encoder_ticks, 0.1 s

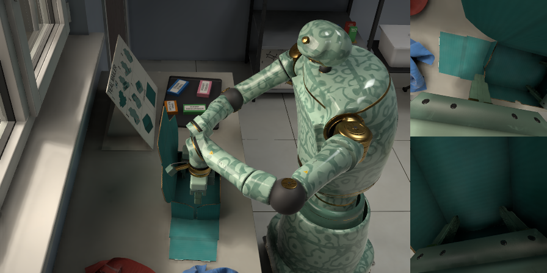R joints 72 1 -62 79 99 -134 32, 532 21 735, 0 0 -100, 99 -16 0, 90. L joints 109 46 -93 100 124 -106 79, 556 234 837, 1 1 -100, -15 -99 -1, 0. Torso joints 174. Base. Camera 688 1274 1941, -11 -77 -63, -99 11 4
2868,2060,1345,2952,3174,523,2417,90,3285,2571,984,3182,3457,837,2947,0,174,0,0,2048

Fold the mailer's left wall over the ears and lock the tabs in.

2857,2058,1347,2942,3154,536,2398,90,3261,2590,995,3097,3435,831,2848,2,173,0,0,2048
